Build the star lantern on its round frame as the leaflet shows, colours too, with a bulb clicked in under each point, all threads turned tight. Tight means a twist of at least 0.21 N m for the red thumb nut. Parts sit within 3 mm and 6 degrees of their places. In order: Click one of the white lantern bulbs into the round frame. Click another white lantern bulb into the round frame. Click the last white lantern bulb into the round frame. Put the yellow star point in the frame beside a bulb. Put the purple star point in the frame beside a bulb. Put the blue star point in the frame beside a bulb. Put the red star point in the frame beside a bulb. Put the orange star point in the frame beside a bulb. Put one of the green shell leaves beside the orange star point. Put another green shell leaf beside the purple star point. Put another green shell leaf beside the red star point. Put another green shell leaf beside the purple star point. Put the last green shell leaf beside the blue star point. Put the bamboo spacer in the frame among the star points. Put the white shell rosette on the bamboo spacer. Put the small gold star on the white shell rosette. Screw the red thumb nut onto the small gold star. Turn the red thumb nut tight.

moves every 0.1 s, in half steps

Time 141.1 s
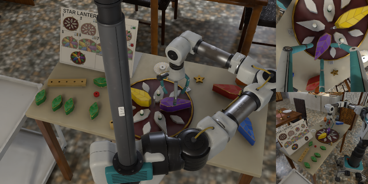C551 R535804485500600500508500600073t500457700i537521700m463521699e609734437

R640502444500566500500
R649512441500570500500
R649516441500570500500
R649516441501570498500
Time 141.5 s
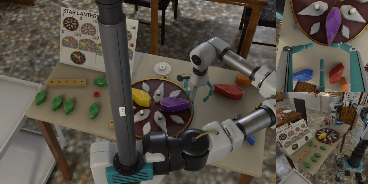C551 R558806476500600500545500589073t500457700i537521700m463521699e623735414

R649516441501570498500
R650516439499570498500
R649516441500570500500
R648516440500570500500
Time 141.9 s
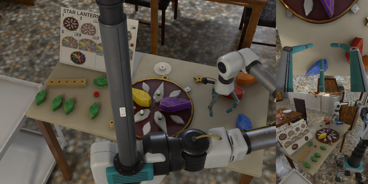C551 R583809466500600500576500565073t500457700i537521700m463521699e630735390

R643516443500568500500e510502378
R633514446501562498500e503504399
R605512456501550498500
R574506470501536498500
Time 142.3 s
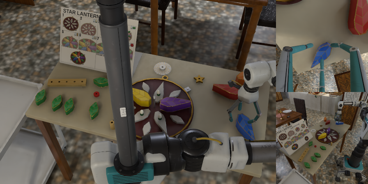C551 R606812458500600500594500533073t500457700i537521700m463521699e630735371

R539504480
R517500493
hold
hold
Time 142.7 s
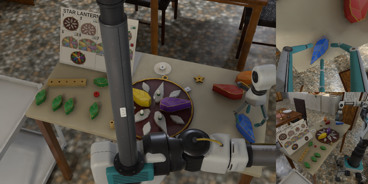C551 R611813455500600500597500525073t500457700i537521700m463521699e630735368

R499496498500500500500
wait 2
R497514497
R497532497
R497542497
